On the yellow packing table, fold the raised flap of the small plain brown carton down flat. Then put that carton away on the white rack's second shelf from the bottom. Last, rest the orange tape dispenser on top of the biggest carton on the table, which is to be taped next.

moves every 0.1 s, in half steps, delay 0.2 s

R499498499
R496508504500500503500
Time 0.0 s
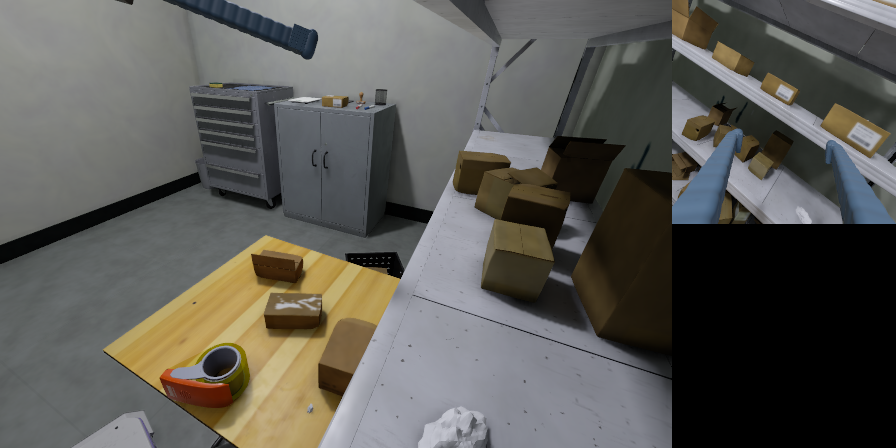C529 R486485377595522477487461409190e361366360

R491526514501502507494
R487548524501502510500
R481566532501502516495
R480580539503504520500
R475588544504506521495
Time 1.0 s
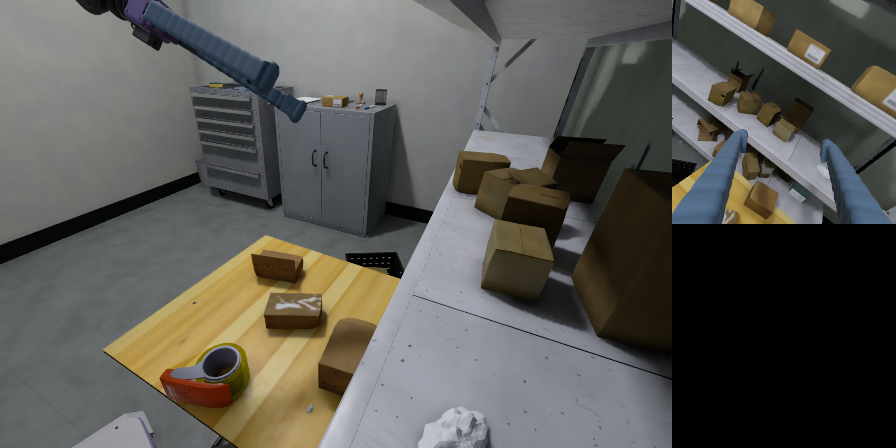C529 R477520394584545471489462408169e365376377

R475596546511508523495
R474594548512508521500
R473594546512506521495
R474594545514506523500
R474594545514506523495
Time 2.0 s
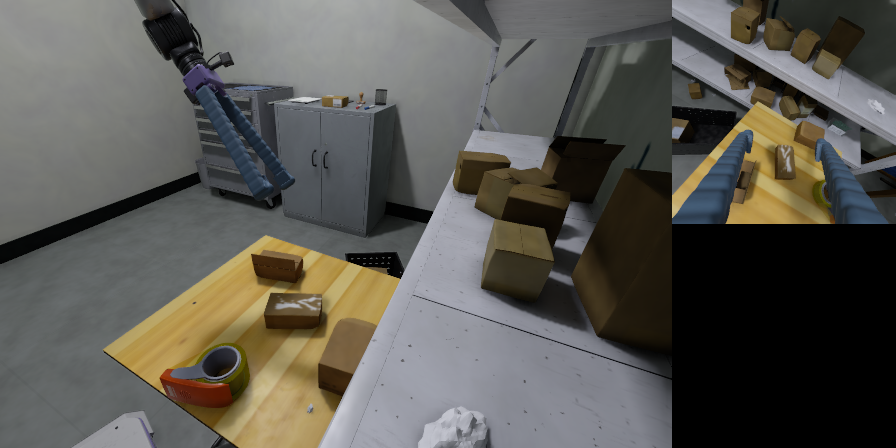C529 R463575420555578472486476404146e378398399

R473592546515508519496
R475588544515506516500
R478580541515506516500
R481566532514506514500
R486550525511504509500
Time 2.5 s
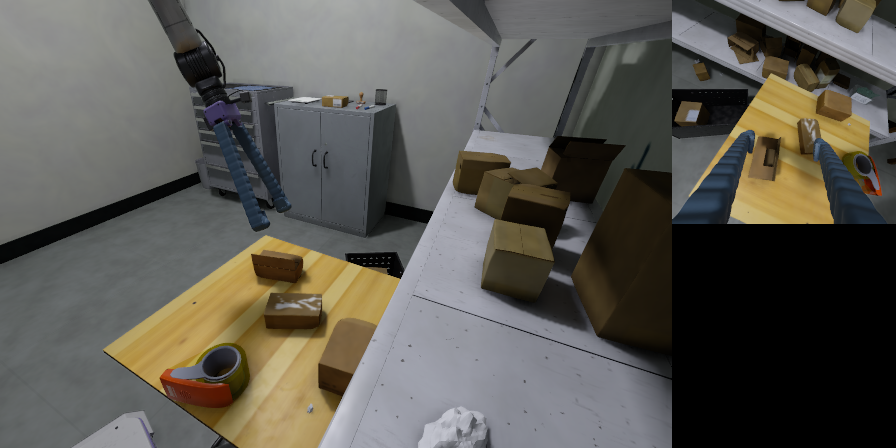C529 R456601433540589477480484403138e386412408

R491528514508502506500
R496508504506500503497
R499498499
hold
R499496499500500500500
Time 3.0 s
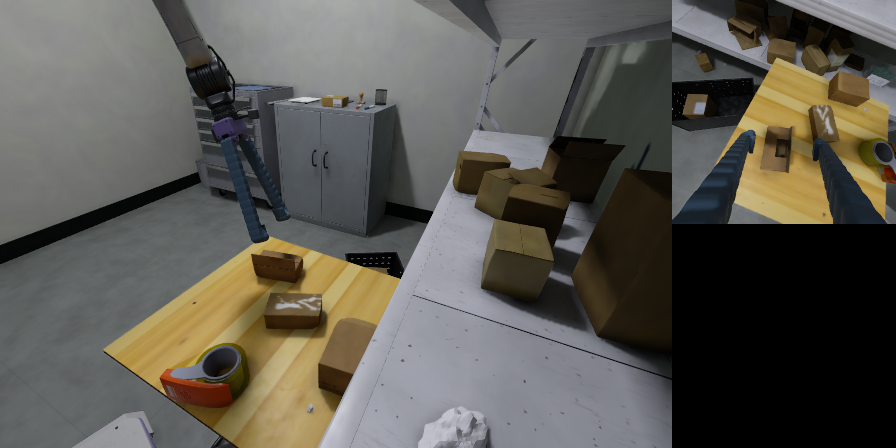C529 R454611438533593482478489403135e391419411

hold
hold
hold
hold
hold
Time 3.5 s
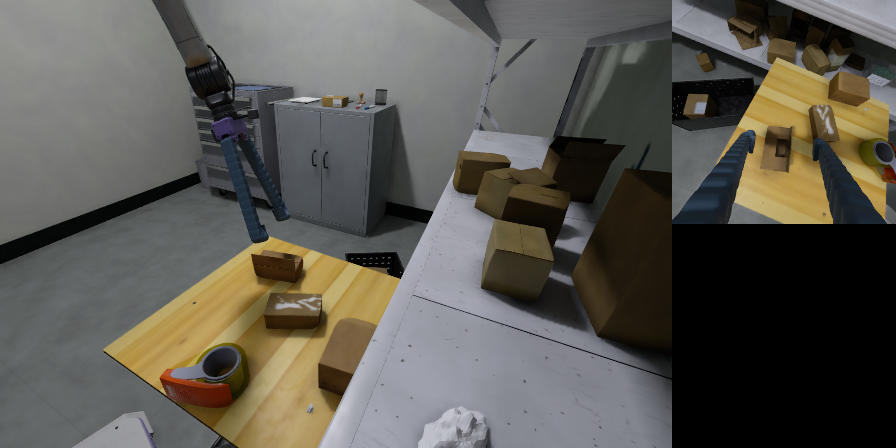C529 R454611438533593482478489403135e391419411

R499494499
hold
hold
R499496499
hold
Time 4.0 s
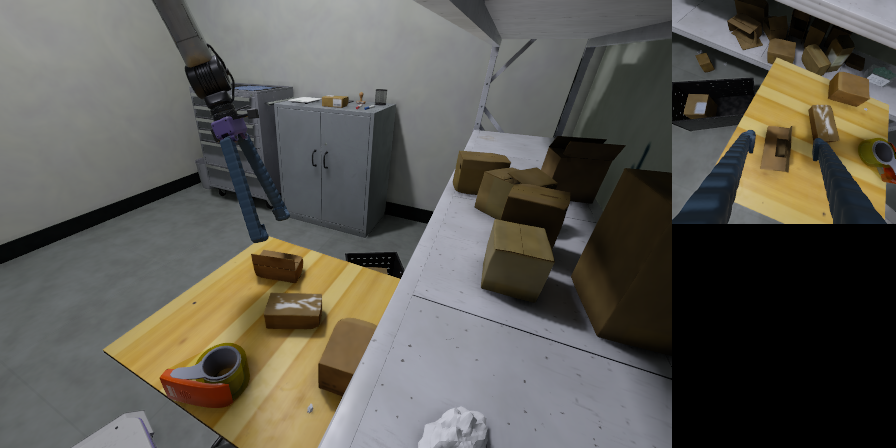C529 R454611438533593482478489403135e391419410

R499496499500500500482
R499504496
R500516494500500500460
R503528492500500500466
R504538490500500500460
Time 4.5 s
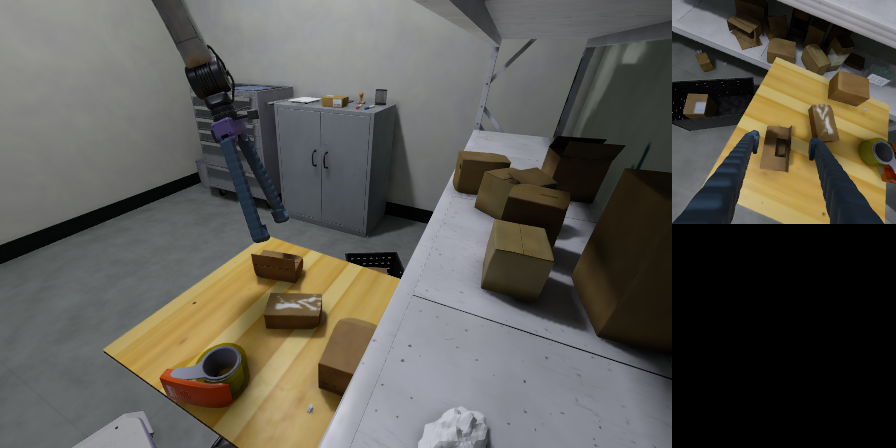C529 R453612437533593482478489403111e391419411

R504550487500498500473
R503560489
R500562492
R499558496
R499546499
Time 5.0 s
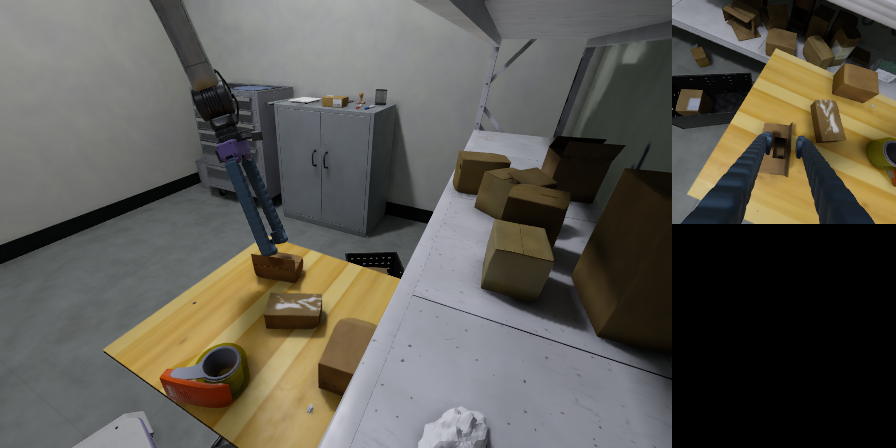C529 R455626435533593482479488403056e395429414

R500528500
R500512500
hold
hold
R501502504497500500500
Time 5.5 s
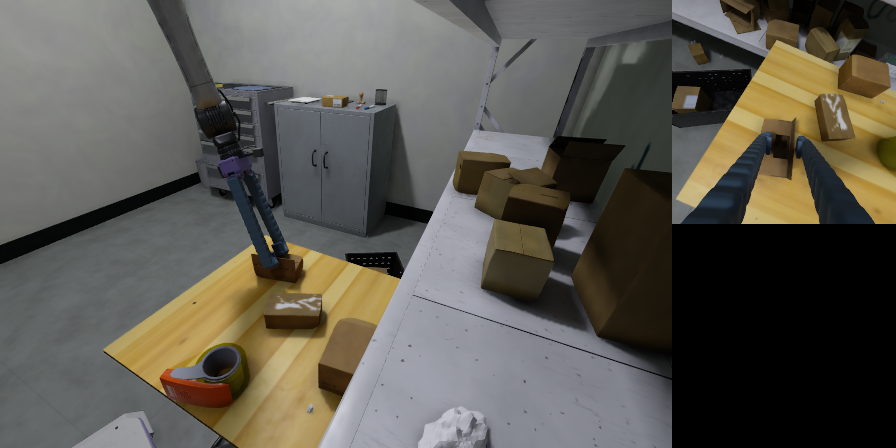C529 R455635435533593482479489403056e398437418

R503502509493500501487
R503502511490500501500
R501502510491500503481
R501504510
R501504507501500499490
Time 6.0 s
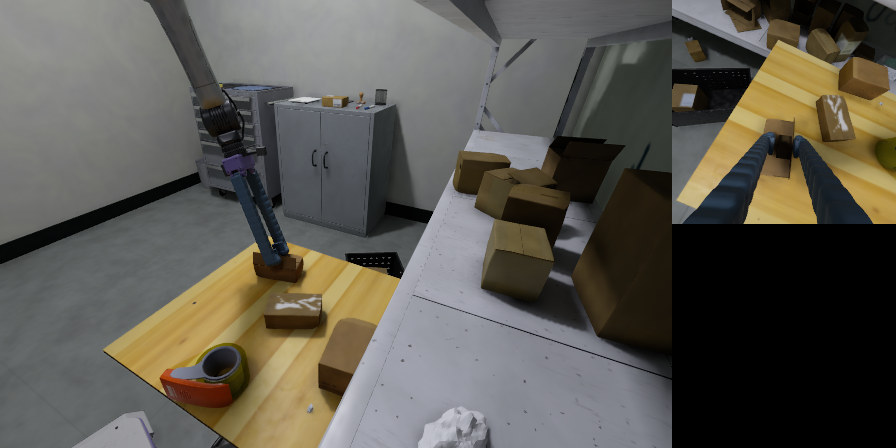C529 R455635437533592479479486403043e397440419

R503506509510500496490
R501504504514500494491
R503504503517500495500
R500504500516500496500
R499502499514500497500
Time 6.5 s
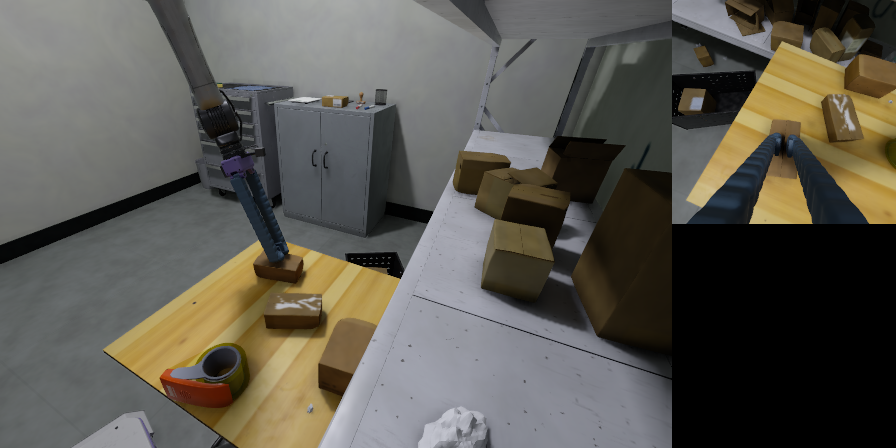C529 R456636439534593484479491403013e397439419

R497502500513500499500
R496502499508502500500
hold
hold
hold
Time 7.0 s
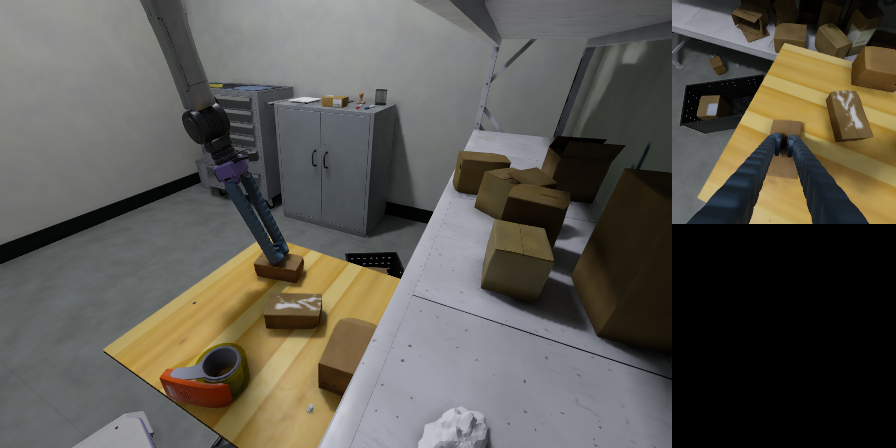C529 R456636440537593497479505402013e399435415

R496488499
R497474500500500500540
R500470500497500497500
R499474499494500494540
R499482501493500493540
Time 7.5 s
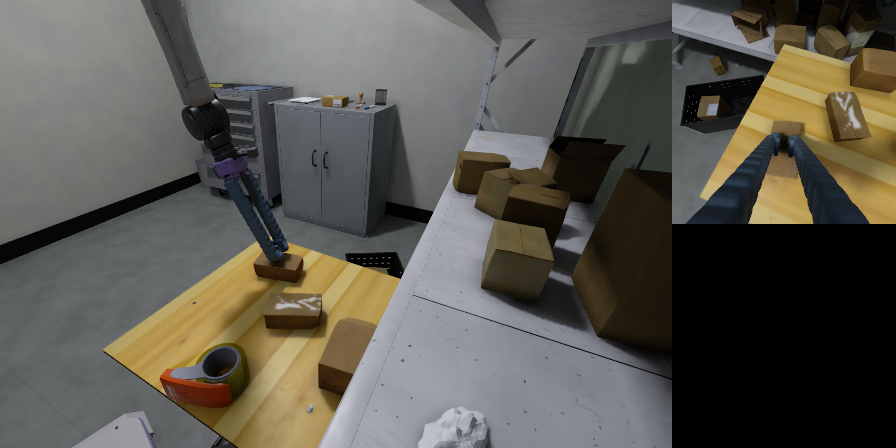C529 R456633440537593496479504402028e399433415

R497486500493500493540
R497490500496500493540
R500492500497500494523
hold
hold
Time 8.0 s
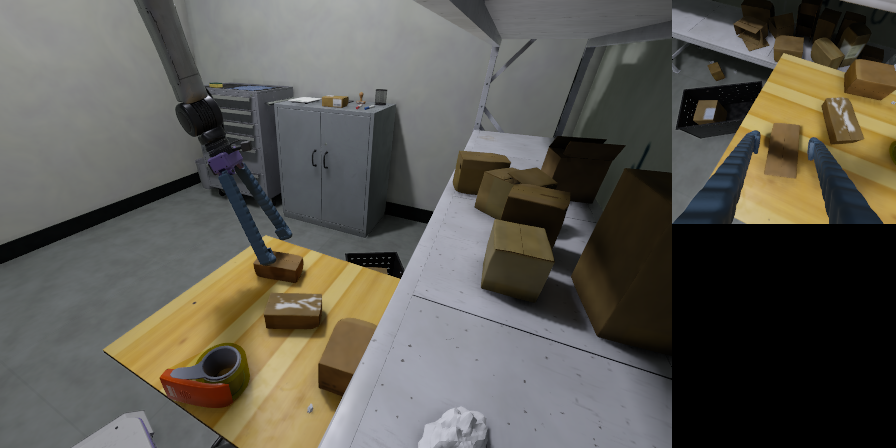C529 R455630440542590492479501402118e393432418

R499506499500502500500
R499518499
R499538501499502499500
R497552500499502499500
R499554501500502500500
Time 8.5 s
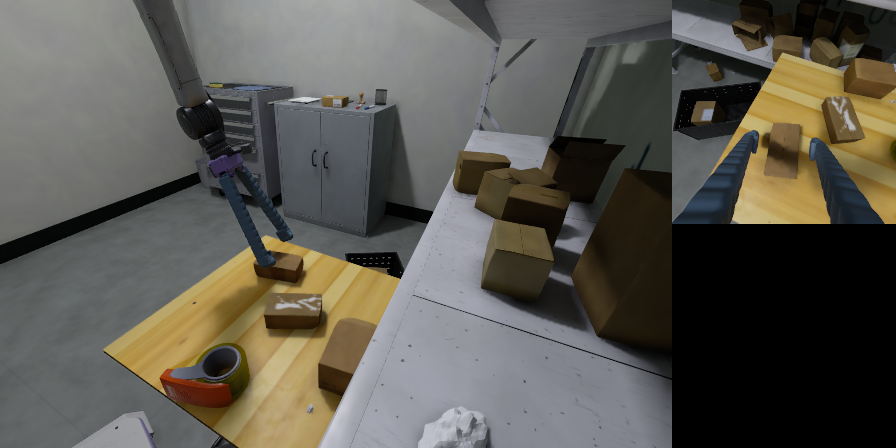C529 R456633440543590490478500402120e393434419

R500548500
R499536499
R499522499
R499508499
hold
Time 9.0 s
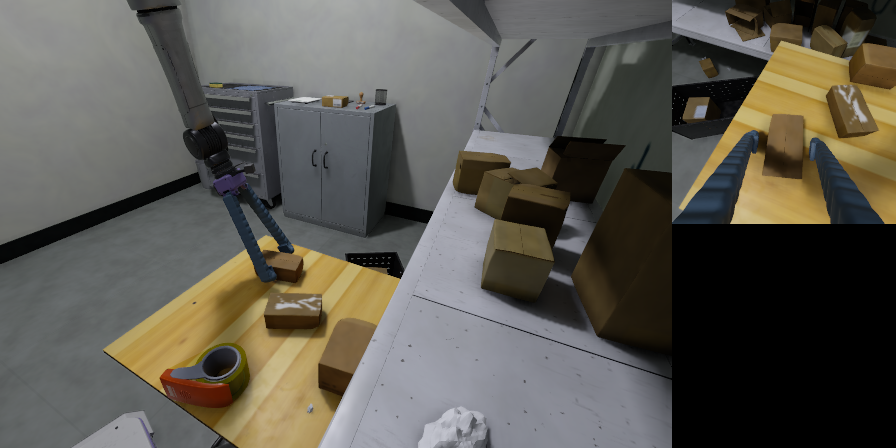C529 R455647440542590489477499403120e395447424

hold
R500496500501500499480
hold
R499496499500500500500
hold
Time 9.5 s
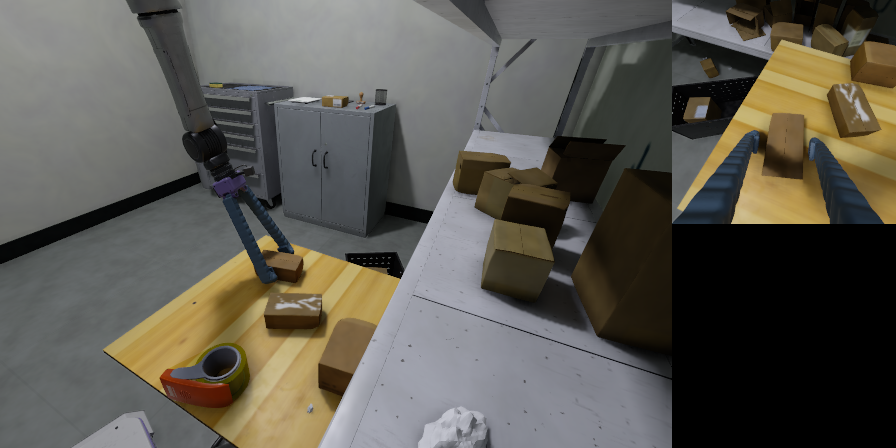C529 R455648440543590490477500403116e395449424

hold
hold
R499496499500500500480
hold
hold
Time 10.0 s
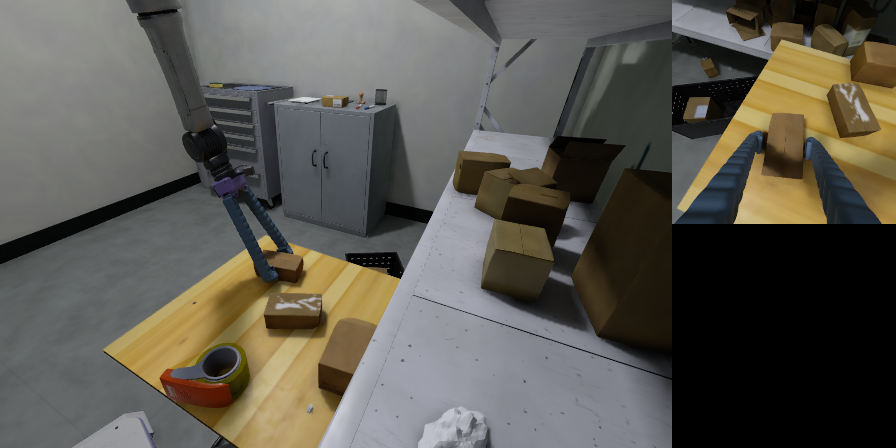C529 R455647440543590490477500403100e395449424

hold
hold
R500498500500500500496
hold
hold
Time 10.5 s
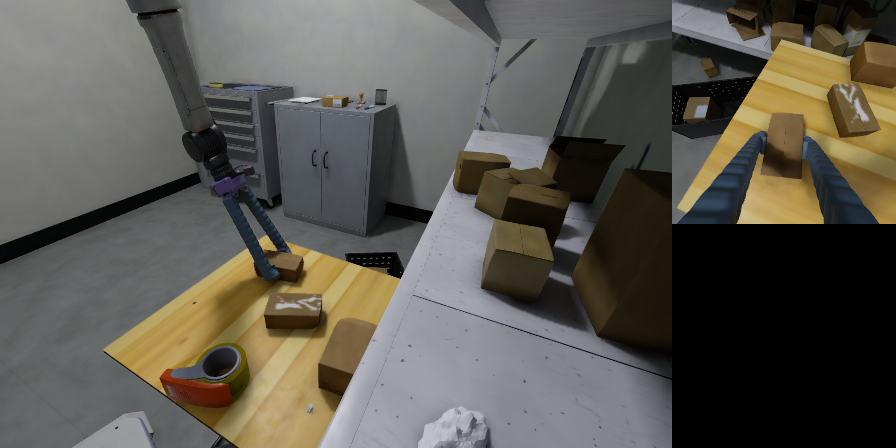C529 R455647440543590490477500403082e395449424

R500496497
R500490497e501494499
R500476500e500480500
R499460501e500466500
R499450499e500454497
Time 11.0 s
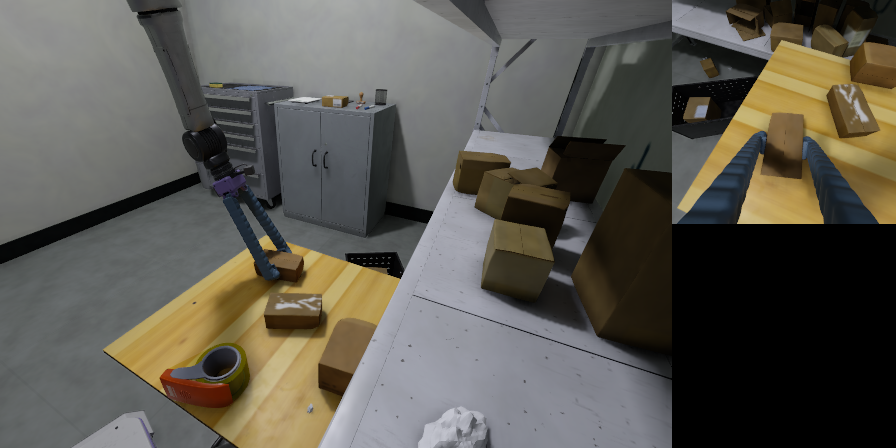C529 R455647440543590490477500403082e395448424

R499452499e500456497
R499456499e501460499
R499460499e501464501
R500456500e500460500
R500456500e500460500
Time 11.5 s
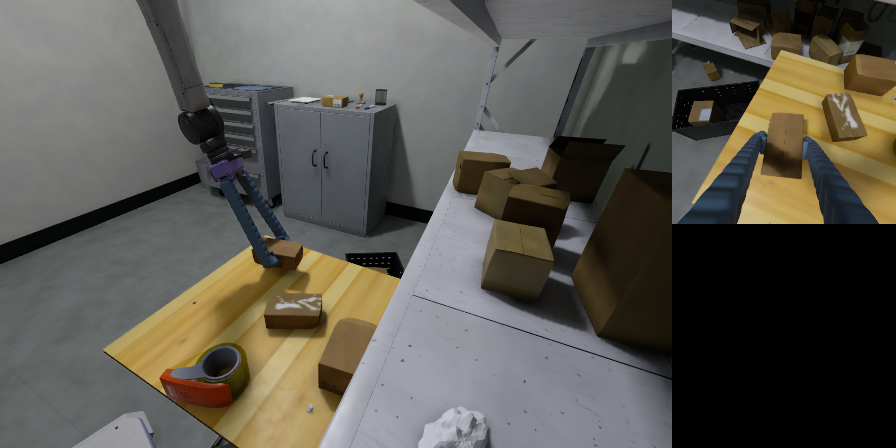C529 R455634440543590490477500403082e395437424

R499456499e500460500
R499458499e500460500
R499458499e500462500
R499460499e500464500
R499466499e501470501
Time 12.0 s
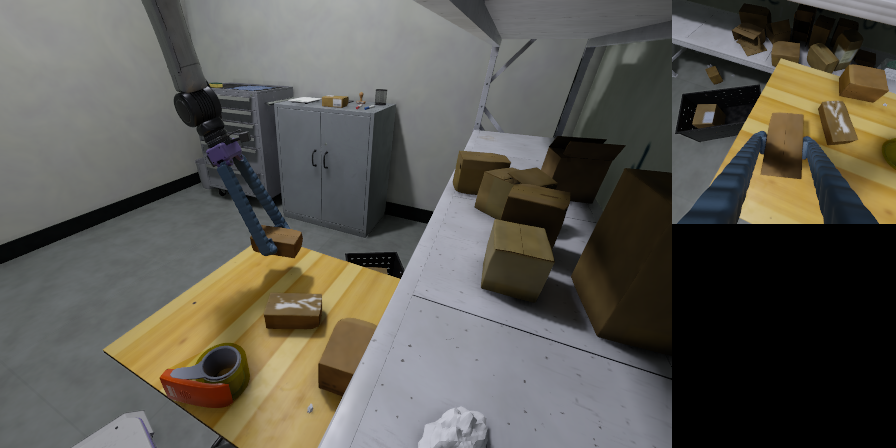C529 R455624440543590490477500403082e395425424

R499476499e504480504
hold
R500496500
hold
hold
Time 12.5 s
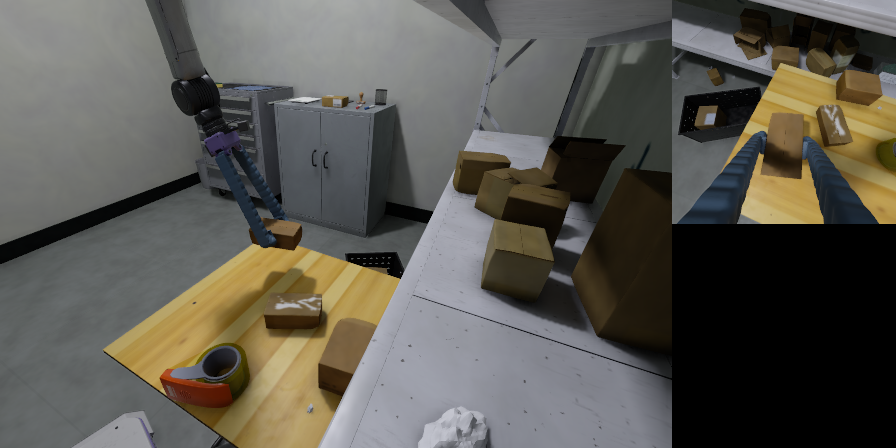C529 R455618440542590489477500403082e395418424

hold
R506488483
R515480466499502501500
R525468448
R532462432497504503500
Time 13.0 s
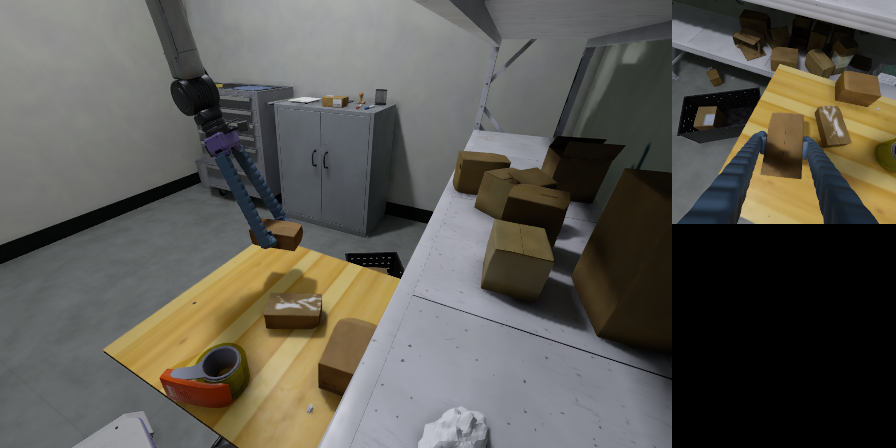C529 R456617438543590489477500403082e396418424

R536456423497506503500
R539452414496506501500
R542450411496506501500
R542452411496506501500
R541452413496508501500
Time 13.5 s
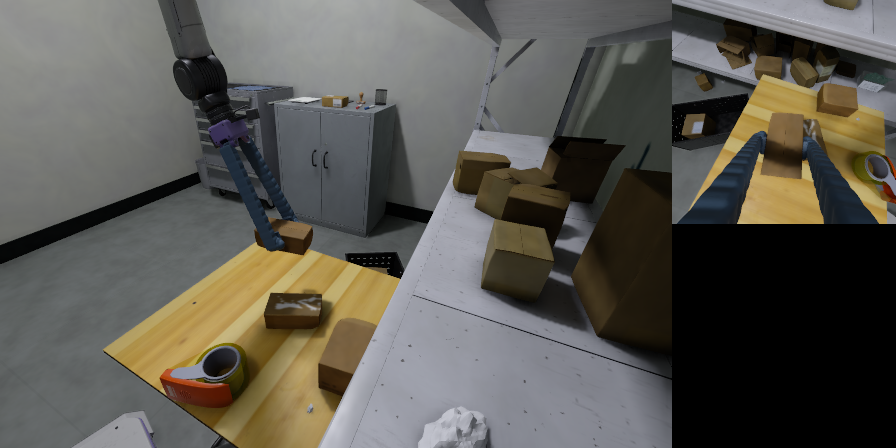C529 R465607421540591488474498403082e406406412

R541452413497508500500
R542452411497508500500
R542452411499508499500
R541452413499508499500
R541452413499508499500
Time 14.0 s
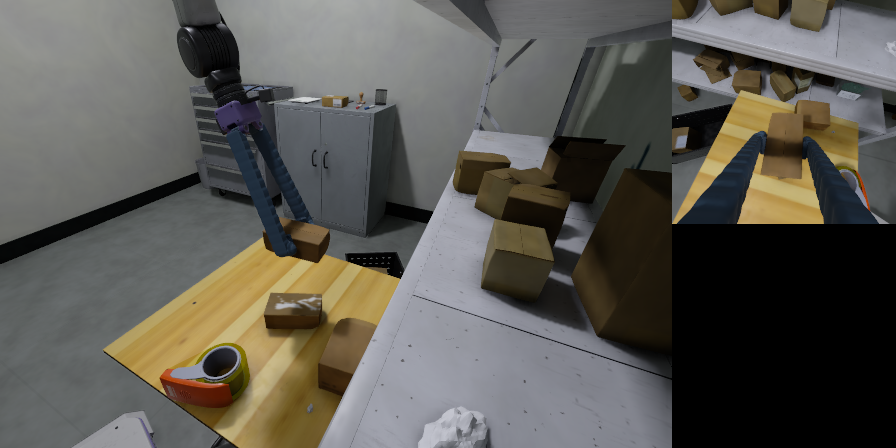C529 R479593394538591484467497405082e417394393

R542450411497508497500
R542450411497508497500
R541450413500508497500
R539454414500508497500
R538456418499506496500
